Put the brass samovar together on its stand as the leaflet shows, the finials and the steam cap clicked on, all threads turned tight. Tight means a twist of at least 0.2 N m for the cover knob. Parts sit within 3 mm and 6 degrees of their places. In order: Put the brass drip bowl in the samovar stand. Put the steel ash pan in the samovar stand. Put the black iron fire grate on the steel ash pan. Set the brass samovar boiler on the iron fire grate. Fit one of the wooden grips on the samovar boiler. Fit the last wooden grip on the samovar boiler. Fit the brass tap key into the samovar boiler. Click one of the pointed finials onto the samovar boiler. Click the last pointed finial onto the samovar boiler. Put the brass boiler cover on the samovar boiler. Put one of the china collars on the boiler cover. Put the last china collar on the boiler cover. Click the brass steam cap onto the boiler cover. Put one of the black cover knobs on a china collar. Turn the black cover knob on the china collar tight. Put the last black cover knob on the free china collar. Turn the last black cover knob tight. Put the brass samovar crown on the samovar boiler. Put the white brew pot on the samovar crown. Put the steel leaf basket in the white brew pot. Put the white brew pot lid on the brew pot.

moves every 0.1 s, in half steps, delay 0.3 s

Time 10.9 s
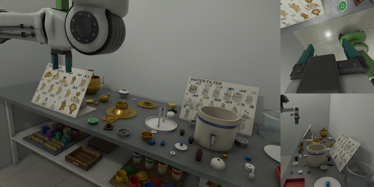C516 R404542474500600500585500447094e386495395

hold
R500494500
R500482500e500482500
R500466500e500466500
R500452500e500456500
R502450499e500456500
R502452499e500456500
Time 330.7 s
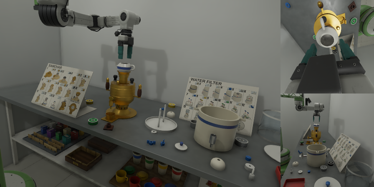C516 R480525525500600500445500417076e419473580

B499494500
B497488500
B495481500
B494475500
B492470500
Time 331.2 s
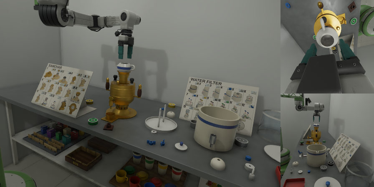C516 R481526525500600500445500417076e420473579

B491464500
B490459500
B489455499
B488452499
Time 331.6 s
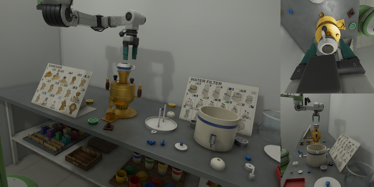C516 R489526517500600500445500417076e428473571

B487449500
B487447500
B486446500
B486446500
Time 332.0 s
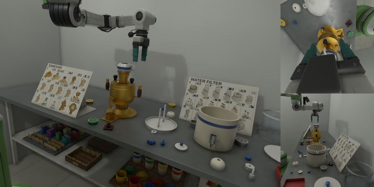C516 R504526503500600500444500417076e443473558

B487447499
B487448499
B488451500
B488454500
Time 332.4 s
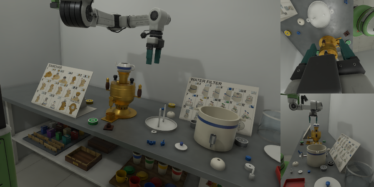C516 R523525486500600500444500417076e461473541

B489457500
B491462500
B492468499
B493473499
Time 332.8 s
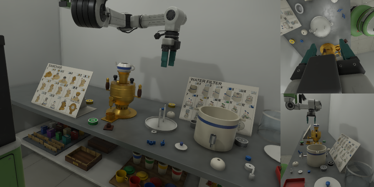C516 R539526471500600500444500417076e478473525

B495479500
B496485500
B498492500
hold
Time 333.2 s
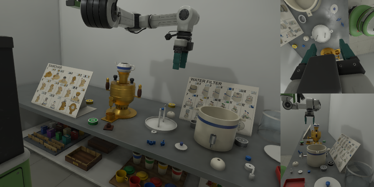C516 R551526460500600500444500417076e490473515

hold
hold
hold
hold
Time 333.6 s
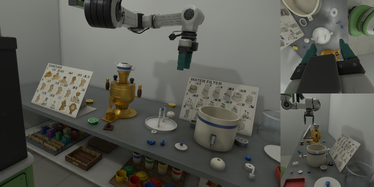C516 R554526458500600500444500417076e493473512

R511518512
R524538525500498500500e503514501
R539558539
R547570547500496500500
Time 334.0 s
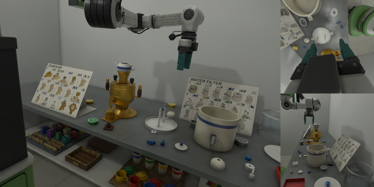C516 R554526457500600500444500417076e493473512

R554580553
R555580555502496499500e512540492
R555582555e516536489
R553582556502496499500e521538485
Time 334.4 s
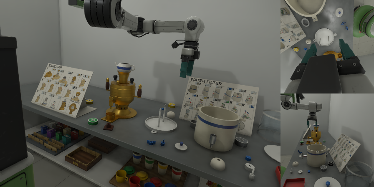C516 R561537465499600500446500416076e494479512

R553584556e525544483
R554582553501496497500e528540481
R549586549
R545592544502496499500
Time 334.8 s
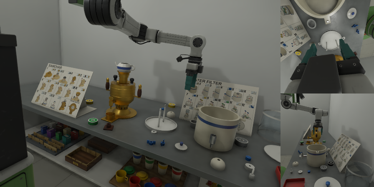C516 R574557478499600500448500414076e499490508

R538598537502496499500
R529602528502496499500
R521604524501496497500e525550466
R517600517
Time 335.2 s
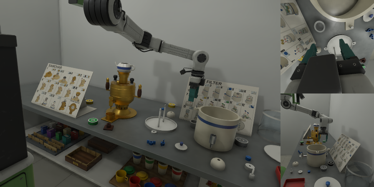C516 R583573487499600500450500413076e505497504

R510578510502498499500
R505554504
R503526501
R502510499
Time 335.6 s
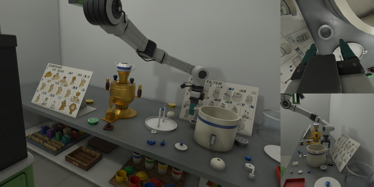C516 R588595493500600500452500412076e511508496

hold
hold
hold
hold
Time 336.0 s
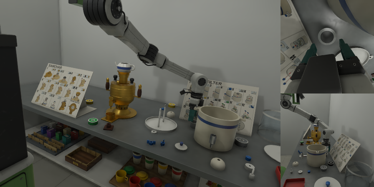C516 R589603493500600501453500412076e512512493

hold
R502498499
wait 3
R512504492
R520508484497500499500
R519512485
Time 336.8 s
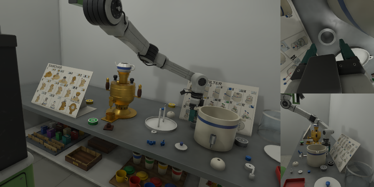C516 R589603493500600501453501412076e513512493

R510516493
R504518495
R501516497
R500508500
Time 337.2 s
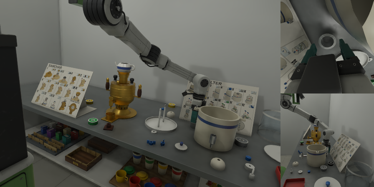C516 R592604491500600500453500412076e516513490

hold
hold
R500500500500500500460
R500500500500500500460
